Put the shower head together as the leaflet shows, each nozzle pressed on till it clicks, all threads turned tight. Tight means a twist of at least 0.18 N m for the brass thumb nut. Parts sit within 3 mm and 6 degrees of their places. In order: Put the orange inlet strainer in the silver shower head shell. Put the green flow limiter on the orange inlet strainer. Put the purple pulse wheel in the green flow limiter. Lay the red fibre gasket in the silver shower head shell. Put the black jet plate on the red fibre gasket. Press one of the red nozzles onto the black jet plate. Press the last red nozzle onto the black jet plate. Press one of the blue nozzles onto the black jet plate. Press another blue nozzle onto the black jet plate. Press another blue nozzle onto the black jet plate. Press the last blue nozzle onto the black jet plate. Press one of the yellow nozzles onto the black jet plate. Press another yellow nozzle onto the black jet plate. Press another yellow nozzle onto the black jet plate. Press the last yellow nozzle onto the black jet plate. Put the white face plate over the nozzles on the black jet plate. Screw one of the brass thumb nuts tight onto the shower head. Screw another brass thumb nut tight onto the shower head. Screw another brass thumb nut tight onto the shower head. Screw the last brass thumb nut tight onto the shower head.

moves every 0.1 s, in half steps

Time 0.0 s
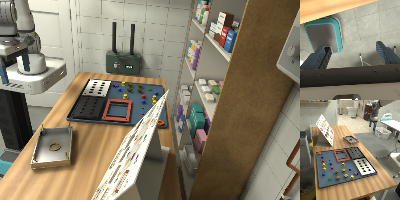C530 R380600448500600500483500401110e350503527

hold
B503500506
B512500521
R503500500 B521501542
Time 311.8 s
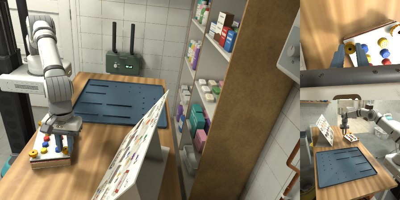C530 R442637391500600500401500512023e399557471

R503500501500612500500
R503500501500612500500
R503500501499614498500
R503500501499614498500
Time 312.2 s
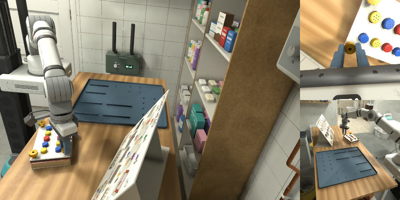C530 R442637391500600500442500581023e399558471

R503500501500612500500
R503500501500612500500
R503500501499614498500
R503500501499614498500
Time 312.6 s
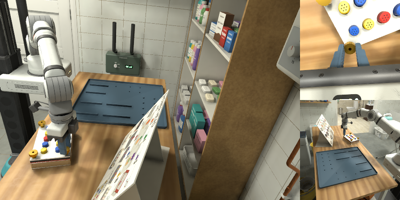C530 R442637391500600500520500598023e399558471

R502500499499614498500
R502500499500606500500
R502500499500568500500
hold
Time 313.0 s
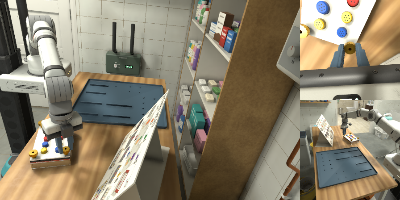C530 R442637392500600500578500563023e399558471

hold
hold
R502500499499500498510
R502500499499500498508
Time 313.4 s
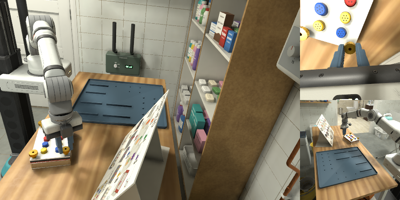C530 R442637392500600500579500561023e399558471

hold
hold
R500498500
hold
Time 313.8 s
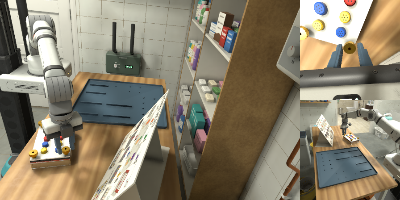C530 R442637391501600500579500561031e399557471

R500500500500490500500
R500500500500476500500
R500500500500448500500
R500498500500416500500
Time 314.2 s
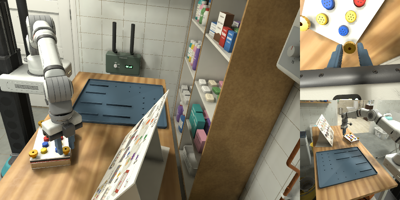C530 R442637391501600500560500580031e399557471

R500500500500396500500
R500500500500388500500
R498500501500386500500
R498500501500386500500
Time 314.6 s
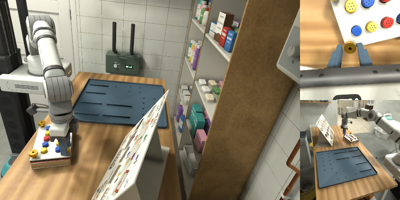C530 R442637392501600500483500599031e399557471

R500500500500388500500
R500500500498388501500
R500500500498386501500
R500498500500386500500
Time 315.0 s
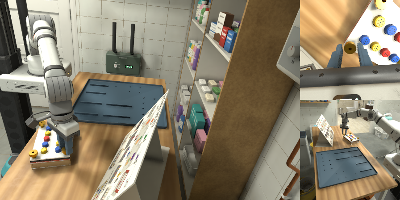C530 R442637392500600499416501554031e399557471

R500498500500388500500
R500500500500388500500
R500500500500386500500
R500500500501386502500
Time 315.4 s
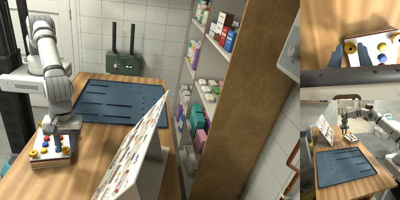C530 R442637391501600500403501476031e399557471

R500500500500388500500
R500500500500388500500
R498498501500386500500
R500500500498386501500
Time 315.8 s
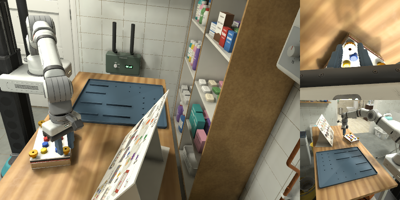C530 R442637391500600500452500412031e399558471

R500500500498388501500
R500500500500388500500
R500498500500386500500
R500500500500386500500
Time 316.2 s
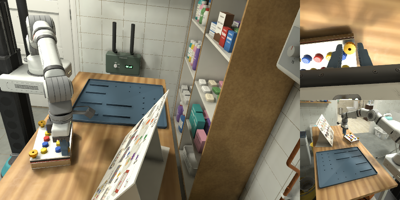C530 R442637391500600500532500405031e399558471

R500500500500386500500
R500500500500388500500
R500500500500388500500
R500498500500388500500
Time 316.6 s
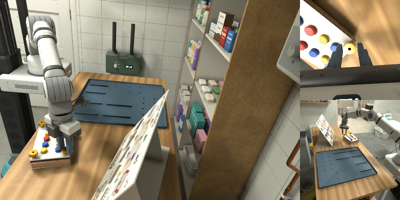C530 R442637391500600500591500458031e399558471

R500500500500410500500
R498500501500454500500
hold
hold
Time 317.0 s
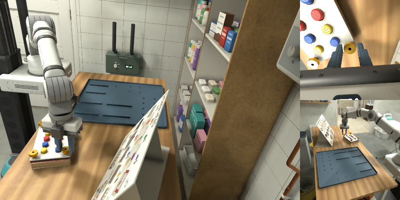C530 R442637391500600500599500488031e399558471

hold
R500500500500500500488
hold
hold
hold
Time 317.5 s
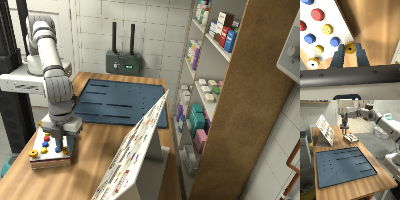C530 R442637391500600500599500488023e399558471

hold
hold
R502500499500510500495
R502500499500526500500
R502500499500552500500
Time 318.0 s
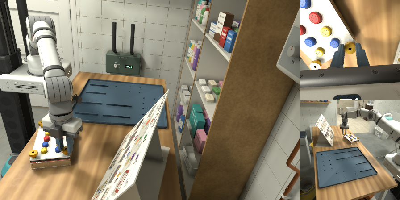C530 R442637391500600500597500475023e399558471

R502500499500584500500
R502500499500604500500
R502500499500612500500
R502500499500614500500
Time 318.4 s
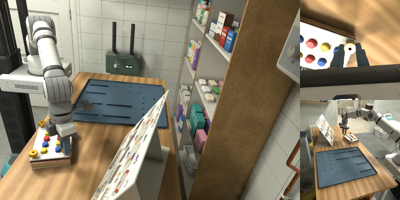C530 R442637391500600500555500416023e399558471

R502500499500616500500
R502500499500616500500
R502500499500614500500
R502500499500614500500
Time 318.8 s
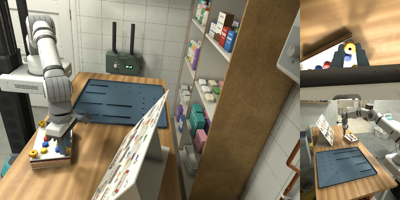C530 R442637391500600500476500403023e399558471

R502500499500614500500
R502498499500614500500
R502498499500614500500
R502498499500614500500
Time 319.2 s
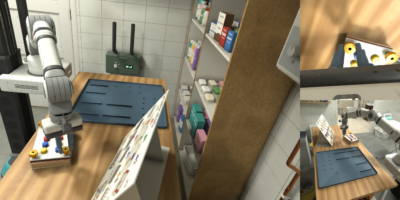C530 R442637391500600500412500452023e399558471

R502498499500614500500
R502498499500614500500
R502498499500614500500
R502498499500616500500
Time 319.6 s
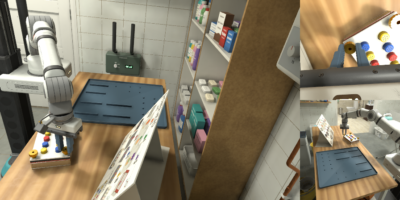C530 R442637391500600500405500531023e399558471

R502498499500616500500
R502498499500614500500
R502498499500614500500
R502498499500614500500
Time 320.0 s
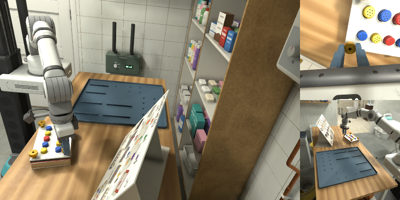C530 R442637391500600500459500591023e399558471

R502498499500614500500
R502498499500614500500
R502498499500614500500
R502498499500614500500
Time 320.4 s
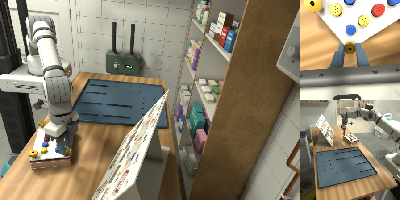C530 R442637391500600500538500592023e399558471

R502498499500616500500
R502498499500590500500
R502498499500546500500
hold
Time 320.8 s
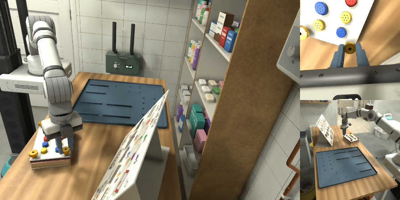C530 R442637391500600500579500562023e399558471

hold
R502498499498500501510
R502498499498500501508
hold
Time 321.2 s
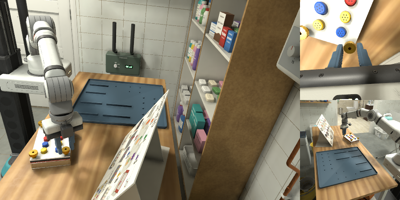C530 R442637391500600500579500562033e399558471

hold
R498500501500498500500
R498500501500484500500
R500498500500464500500
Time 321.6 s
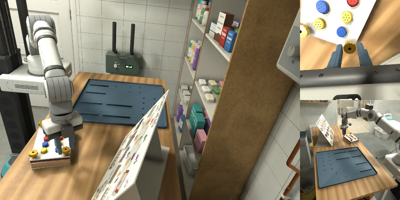C530 R442637391500600500574500568031e399558471

R500498500500432500500
R500500500500404500500
R500500500500390500500
R500500500500388500500
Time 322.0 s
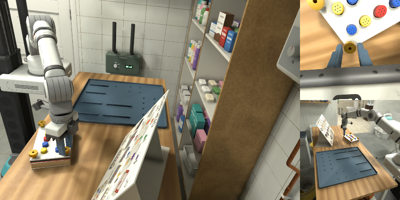C530 R442637391500600500514500599031e399557471

R500500500500388500500
R500500500500388500500
R500498500500386500500
R500498500500386500500
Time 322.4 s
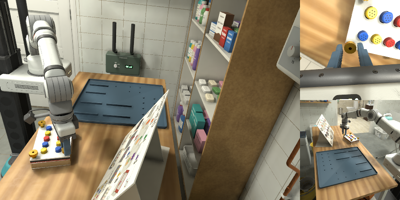C530 R442637391500600499437501577031e399557471

R500498500500388500500
R500500500500388500500
R500500500501386502500
R500500500501386502500
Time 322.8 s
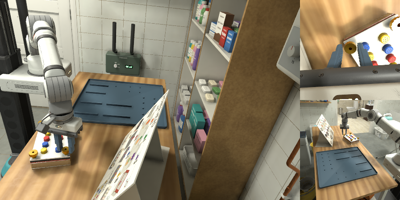C530 R442637391500600500400500506031e399558471

R500500500500386500500
R498500501500388500500
R498500501500388500500
R500500500500386500500
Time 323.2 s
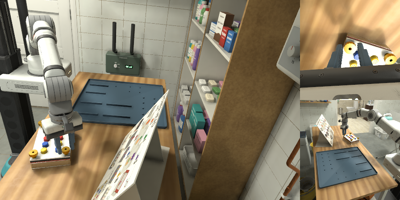C530 R442637391500600500427500431031e399558471

R500500500500386500500
R500500500500388500500
R500500500500388500500
R500500500500386500500
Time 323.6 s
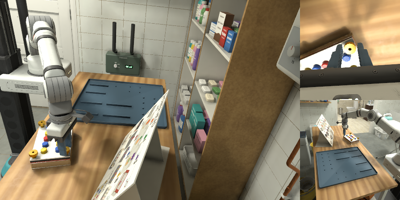C530 R442637391500600500501500400031e399558471

R500500500498386501500
R500500500498388501500
R500498500500388500500
R500498500500386500500
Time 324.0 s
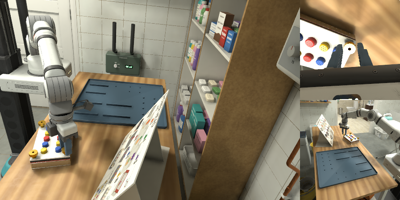C530 R442637391500600500574500433031e399558471

R500500500500386500500
R500500500500394500500
R500500500500434500500
R500500500500474500500
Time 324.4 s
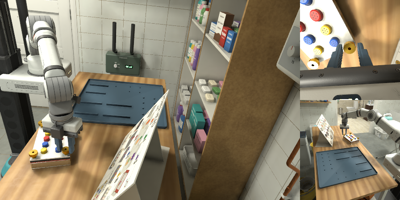C530 R442637391500600500599500487031e399558471

hold
hold
R500500500500502500487
hold
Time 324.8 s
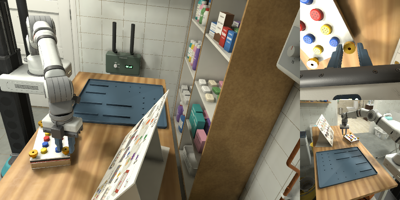C530 R442637391500600500599500487026e399558471

hold
hold
R503498501500502500500
R503500501500516500500
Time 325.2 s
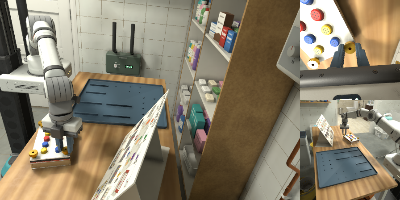C530 R442637391500600500599500486023e399558471

R503500501500536500500
R503500501500568500500
R503500501500596500500
R503500501500612500500
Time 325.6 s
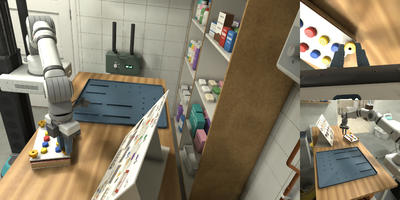C530 R442637391500600500577500437023e399558471

R503500501499614498500
R503500501499614498500
R502500499500614500500
R502500499500616500500
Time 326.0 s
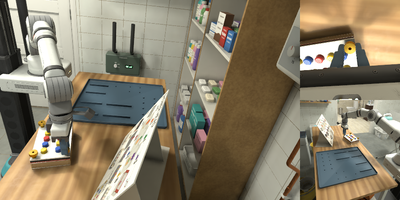C530 R442637391500600500506500400023e399558471

R502500499500616500500
R502500499499614498500
R502500499499614498500
R502500499500614500500
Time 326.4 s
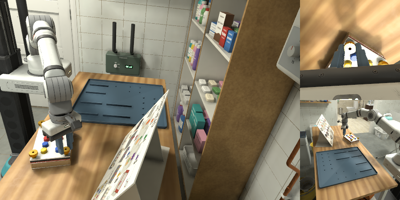C530 R442637392500600500431500428023e399557471

R502500499500614500500
R502500499500614500500
R502500499499614498500
R502500499499612498500
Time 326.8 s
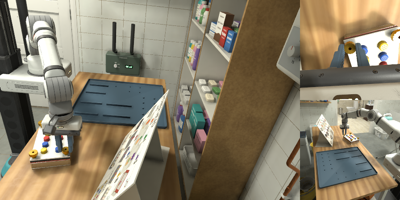C530 R442637392500600500400500502023e399558471

R502500499500612500500
R502500499500614500500
R502500499500614500500
R502500499500614500500
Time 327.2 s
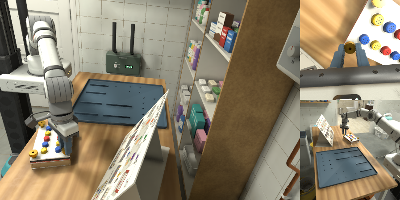C530 R442637392500600500433500575023e399558471

R502500499500612500500
R502500499500612500500
R502500499500614500500
R500498500500614500500
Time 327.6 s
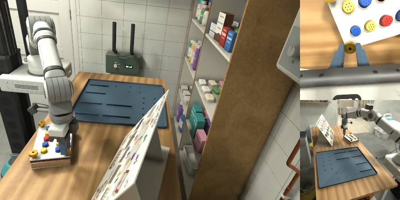C530 R442637391500600500510500600023e399558471

R500498500500614500500
R500498500500614500500
R500498500500606500500
R500498500500566500500
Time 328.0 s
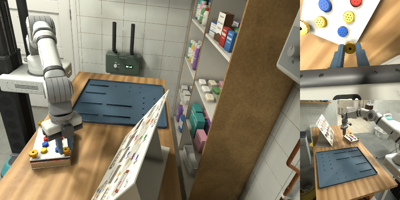C530 R442637391500600500576500565023e399558471

R500498500500526500500
hold
hold
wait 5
R500496500500500500510
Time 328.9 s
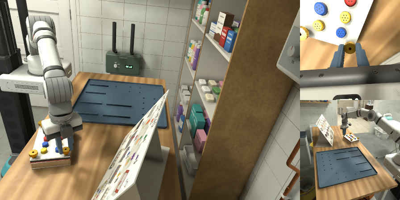C530 R442637391500600500579500561023e399558471

R500496500500500500508
hold
R501500502
R500502500500490500500
